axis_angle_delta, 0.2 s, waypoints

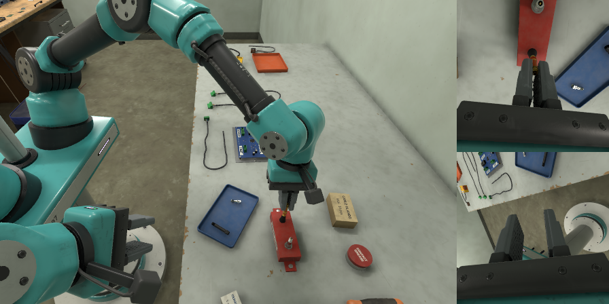R 476 -281 211, 34 63 -70, 2 -75 -66, 30. L 731 -110 89, 3 -26 -96, -100 -9 0, 6. Camera 623 -451 565, -6 71 -70, 100 10 2

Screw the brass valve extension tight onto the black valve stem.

right position: 0.0 0.0 0.0
left position: 0.3 0.0 -0.1; rotation: 0.01 0.00 -1.00 15.7; gripper: 1.9
